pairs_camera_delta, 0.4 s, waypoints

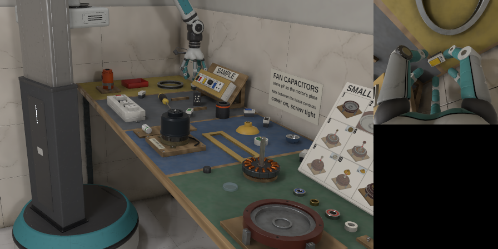R 33 -250 2197, -4 95 32, 92 -9 39, 62, tips 0 -39 147, 37 -12 147, 23 31 147, -23 32 147, -37 -12 147. Base. Camera 544, 2 -95 -32

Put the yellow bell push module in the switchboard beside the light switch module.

position x=+5 y=+0 z=+0 rotation rx=+0.0 ry=+1.6 rz=-0.4 grip=+1 thumb thumb_x=+0 thumb_y=-1 thumb_z=+0 index index_x=+0 index_y=-1 index_z=+0 middle middle_x=+0 middle_y=+0 middle_z=+0 ring ring_x=+0 ring_y=+0 ring_z=+0 little little_x=+0 little_y=+0 little_z=+0 | base forward=+0 left=+0 turn_left=+0.0
